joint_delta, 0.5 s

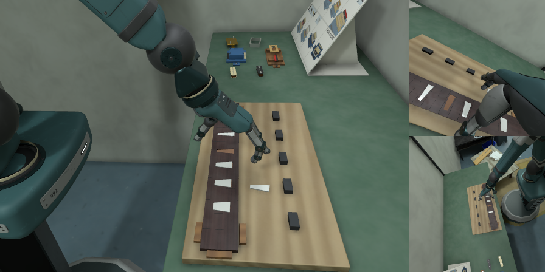R joints -11 5 135 12 26, 459 107 77, -15 24 -96, 97 -17 -20, 96, tips 15 -12 123, 24 126 113, 4 108 125. Torso joints 521. Base. Camera 484 -407 470, -11 81 -58, 99 10 -5

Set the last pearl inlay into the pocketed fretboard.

R538631268837857500t501501501i501506495m500500500 B500500500
